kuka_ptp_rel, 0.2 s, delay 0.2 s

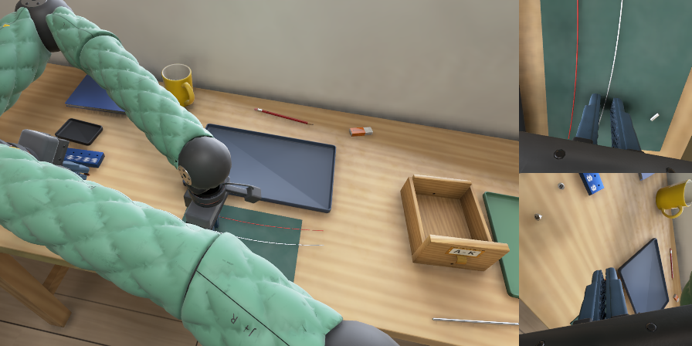R joints 104 1 -80 129 67 -88 -2, 418 287 171, 47 42 -78, 58 51 63, 4. L joints 104 50 -102 125 96 -84 30, 616 168 18, 0 0 -100, -71 -71 0, 14. Torso joints 448. Camera 498 -210 678, 33 55 -77, 89 -46 5

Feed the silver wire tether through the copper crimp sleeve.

R: GRIP(5.7)
L: PTP_REL {A1 0.00, A2 0.11, A3 0.04, A4 0.00, A5 0.08, A6 0.01, A7 -0.13}
L: GRIP(0.1)
